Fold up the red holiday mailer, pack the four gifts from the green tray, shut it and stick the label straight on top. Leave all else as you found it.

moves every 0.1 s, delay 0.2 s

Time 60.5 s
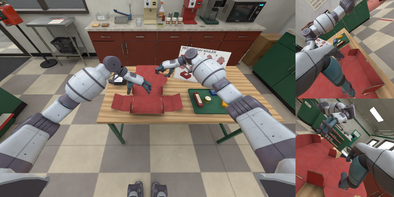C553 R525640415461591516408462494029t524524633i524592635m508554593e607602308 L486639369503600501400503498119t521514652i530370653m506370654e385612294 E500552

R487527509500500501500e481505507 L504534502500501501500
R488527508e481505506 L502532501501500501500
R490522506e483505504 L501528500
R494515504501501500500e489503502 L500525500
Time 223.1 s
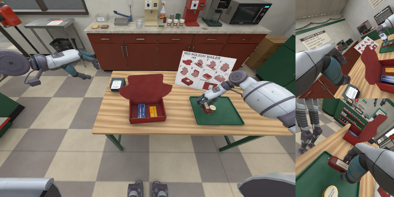C552 R606658357500600500400500493038t521530653i530588655m506589654e656593256 L426585359535586537439551440046t522475653i530409654m506408654e328542231 E500552

hold
hold
R494498499500503500500
R486496498500506500500
R473493496500512500500
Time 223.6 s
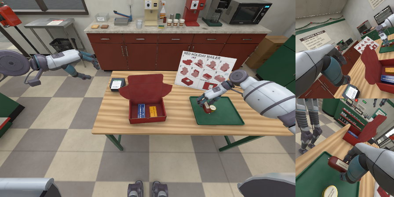C553 R606658357500600499400500493038t521530653i530588655m506589654e655593256 L426585359535586537439551440046t522475653i530409654m506408654e328542231 E500552

R463491494501516500500t502510498i499492498m500496500
R457490492501519501500
R456488493501520501500
R456489493500521501500
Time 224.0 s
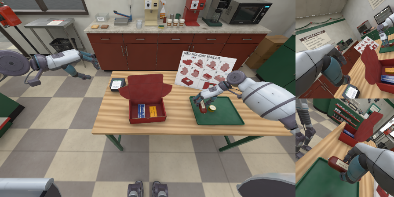C553 R594656355501600499401501511038t522529653i530588655m506588654e657592252 L426585359535586537439551440046t522475653i530409654m506408654e328542231 E500552

R455489493501520501500
R454490493501520501500
R454490494501520501500
R453492494501521500500
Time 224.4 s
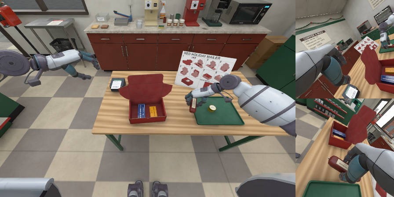C553 R577652352500600500407500538038t522529653i529587654m506588655e658593249 L426585359535586537439551440046t522475653i530409654m506408654e328542231 E500552

R452493495501520500500
R451494495501520501500
R450495496501520501500
R449496497501520500500
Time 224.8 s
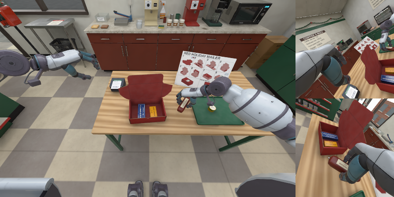C552 R558649351500600500422500562038t522529653i529587654m506588655e653600252 L426585359535586537439551440046t522475653i530409654m506408654e328542231 E500552

R448497498500520500500
R446499498500520500500
R446500498501520500500
R445501498501520500500
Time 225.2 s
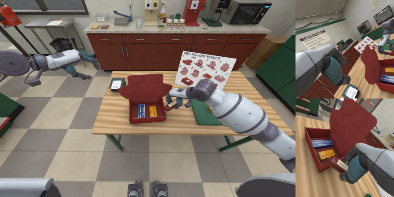C553 R538647349500600499442500581038t522529653i529587654m506588655e638616259 L426585359534586537438551440046t522475653i530409654m506408654e328542231 E500552

R445501498501520500500
R445501498500520499500e435537525
R446502499500520499500t500511498m500498499e434532524
R450511499500518499500
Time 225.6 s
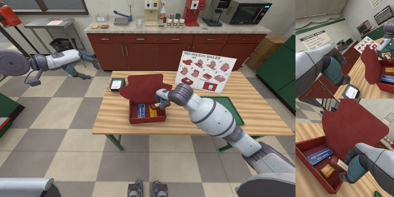C553 R516648348499600500467500594038t522529653i529587654m506588655e615633267 L426585359534586537438551440046t522475653i530409654m506408654e328542231 E500552

R457522499501515499500
R475533499501509499500
R491538499
R501534499500501500500e504505487
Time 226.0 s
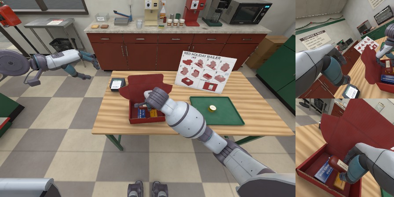C553 R498653348500600500490500600038t522529653i529587654m506588655e595642270 L426585359535586537439551440046t522475653i530409654m506408654e328542231 E500552

R502525499500500500500
R501517500
R499512500
R500506500
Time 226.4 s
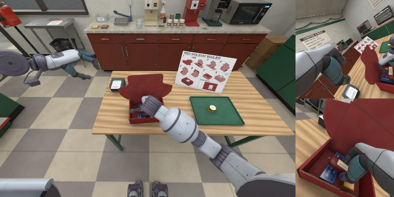C553 R496665348500600500492500600038t522529653i529587654m506588654e595644265 L426584359534586537438551440046t522475653i530409654m506408654e328542231 E500552

hold
hold
hold
hold
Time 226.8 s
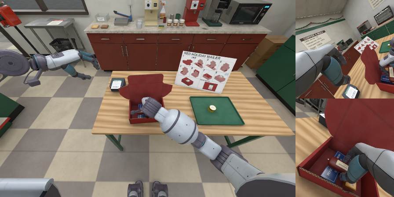C552 R497666348500600501492499600038t521529653i529587654m506588654e596644265 L426584359535586537439551440046t522475653i530409654m506408654e328542231 E500552

R500503500t500505499i500497500m500499500
R500502500t501500500i500500501m500499500
R500501500t500499500i500501500m500501500
R501497500
R501486500t500499500i500501499m500501500
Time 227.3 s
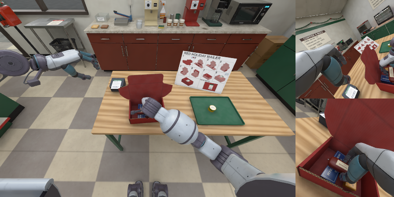C552 R496667348500600501492499600040t521528653i529589655m506589655e595644265 L426584359535586537439551440046t522475653i530409654m506408654e328542231 E500552

R501473500m500501500
R504458501500498500500t500495500i500505500m500505500e501490517
R511454500500496499500t500491500i500508500m500508500e509486519
R528462501501490498500t500489500i500511501m500511500e532480510
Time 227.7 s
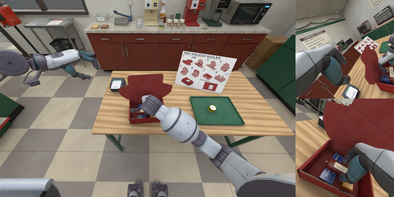C552 R497657348500600501491499600044t521527653i529590654m506591655e595643268 L426584359535586537439551440046t522475653i530409654m506408654e328542231 E500552

R545480501502485498500t500488500i500512500m500511500e554475495
R556491502502481498500t500491500m500508500
R558496501503480498500
R558498501503480497500
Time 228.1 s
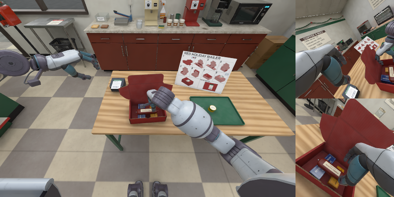C553 R512647348502600504473497596070t521513653i529604654m505604655e613633268 L426585359535586537439551440046t522475653i530409654m506408654e328542231 E500552

R557499501503480497500
R557499502502480498500
R557500502502480498500
R558501502503480498500i501500500
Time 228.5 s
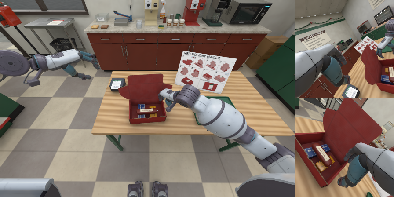C553 R535646349505599509447495585074t521511653i529605654m505605655e639616258 L426584359535586537439551440046t522475653i530409654m506408654e328542231 E500552

R558502502503480498500
R558503503502480498500
R557504503502480498500
R557507504503481498500
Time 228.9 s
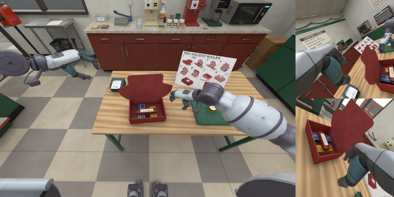C552 R557647350505599515426494567074t521511653i530605654m505605655e658593248 L426584359535586537439551440046t522475653i530409654m506408654e328542231 E500552

R557508505503481498500
R557509505503481497500
R557509504503480497500
R557510504502480497500
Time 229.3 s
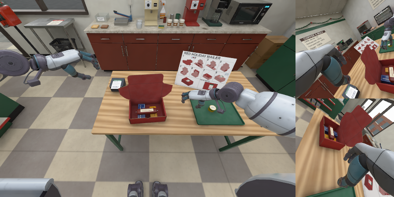C552 R580649352503598521410494544074t521511653i530605654m505605655e666576241 L426584359535586537439551440046t522475653i530409654m506408654e328542231 E500552

R557510504502480497500
R556509504503480497500
R556510504503480497500
R553509504502481497500
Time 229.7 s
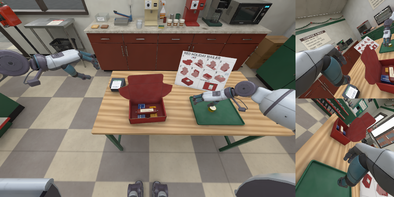C553 R603653354500597526402496518074t521511653i530605654m505605655e668571238 L426584359535586537439551440046t522475653i530409654m506408654e328542231 E500552

R548508504502483497500
R536506503501487497500
R524505502501492498500e498502506
R511503501500496498500
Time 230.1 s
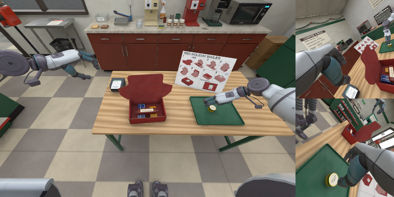C553 R621656355496596529400498494074t521511653i530605654m505605655e667574239 L426584359535586537439551440046t522475653i530409654m506408654e328542231 E500552

hold
hold
hold
hold
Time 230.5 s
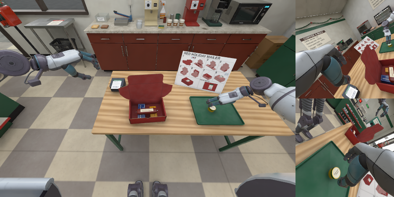C552 R624657356497596529400499491074t521511653i530605654m505605655e667574241 L426585359535586537439551440046t522475653i530409654m506408654e328542231 E500552

R501505500t500503500i500496500m500496500
R501512501t500501500i500498500m500499500
R502522502t500505500i500496501m500498500
R503529504t500502500i500498500m500498500
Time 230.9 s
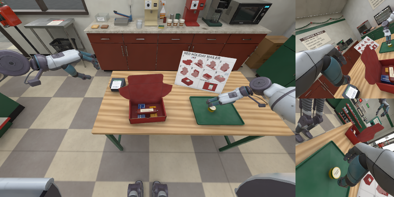C552 R625659356497596529400500491070t521512653i530603654m506603655e666575241 L426585359535586537439551440046t522475653i530409654m506408654e328542231 E500552

R503530503t500501500m500499500
R501527501t500505500i500496500m500497500
R500519500500501499500t500499500i500499500m500499500
R499513499t500504500i500497500m500498500
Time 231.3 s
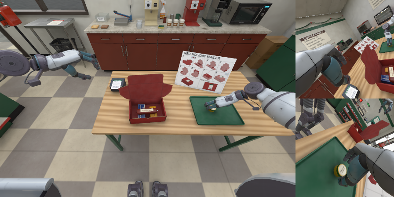C553 R625670357497596529400499491066t521515653i530600654m506602655e663582243 L426585359535586537439551440046t522475653i530409654m506408654e328542231 E500552

R500506500t500499500i500501500
hold
Rt500499500
R500500500
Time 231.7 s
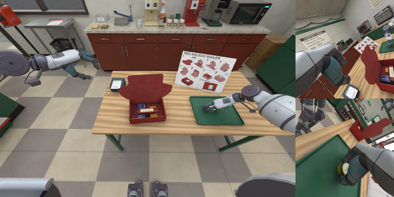C553 R625674357498596529400500491064t521516653i530599655m506600655e663584243 L426585359535586537439551440046t522475653i530409654m506408654e328542231 E500552

hold
Rt500503500i500496500m500496500
Rt500505500i500495500m500495500
Rm500495500
Rt500504500i500495500m500495500
Rt500504500i500495500m500495500
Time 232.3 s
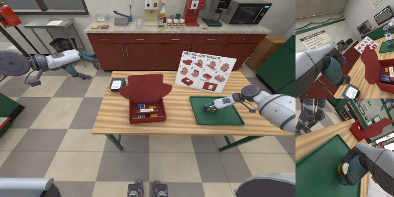C553 R625674357498596529400500491056t521519653i530595655m506595655e663584243 L426585359535586537439551440046t522475653i530409654m506408654e328542231 E500552

Rt500504500i500495500m500495500
Rt500504500i500495500m500495500
Rt500505500i500495500m500495500
Rt500505500i500495500m500495500
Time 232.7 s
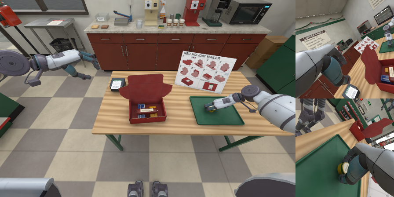C553 R625674357498596529400500491046t522523654i530590655m506590655e663584243 L426585359535586537439551440046t522475653i530409654m506408654e328542231 E500552

Rt500500499i499500500m500495500
Rt500503499i500498499m500499499
Rt500508499i500496499m500499499
Rt501513498i500493499m500498499
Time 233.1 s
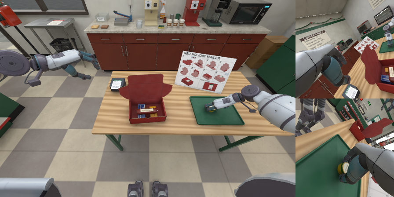C553 R625674357498596529400500491043t522523653i529588655m506586655e663584243 L426585359535586537439551440046t522475653i530409654m506408654e328542231 E500552

Rt501514498i500492499m500497499
Rm500496499
Ri500491498
R500497500
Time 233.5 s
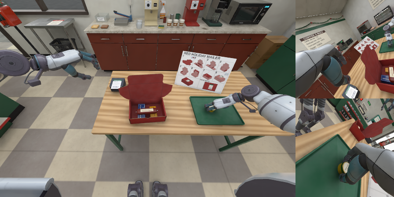C553 R625674357498596529400500491041t522526653i530588655m505586654e663584243 L426585359535586537439551440046t522475653i530409654m506408654e328542231 E500552

R500491500
R500480500500499500500
R500468499
R500465499
R500472499
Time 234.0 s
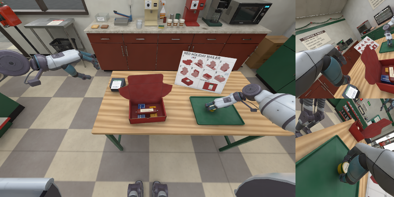C553 R625668357498596529400500491041t522526653i530588655m505586654e664581242 L426585359535586537439551440046t522475653i530409654m506408654e328542231 E500552

R500484500
hold
hold
hold
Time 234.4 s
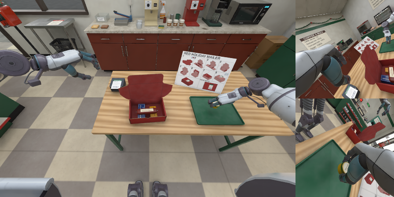C552 R625659357498596529400500491041t522526653i530588655m505586654e666577242 L426585359535586537439551440046t522475653i530409654m506408654e328542231 E500552

hold
R493498499e502495501
R485497498e502496500
R470494497e501497500
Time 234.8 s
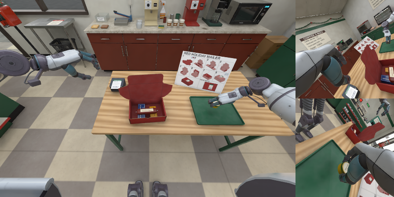C552 R625659357497596529400500491041t522526653i530588655m505586654e666576242 L426585359535586537439551440046t522475653i530409654m506408654e328542231 E500552

R458492495
R447491493
R443492492
R441490493
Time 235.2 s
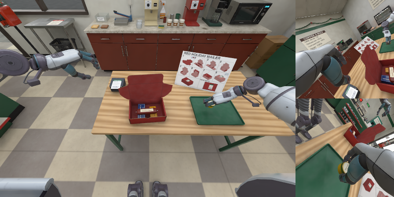C553 R610656355498596529400501491041t522526653i530588655m505586654e666576242 L426585359535586537439551440046t522475653i530409654m506408654e328542231 E500552

R442489493
R441490493
R442490493e493513513
R442491494e491515516
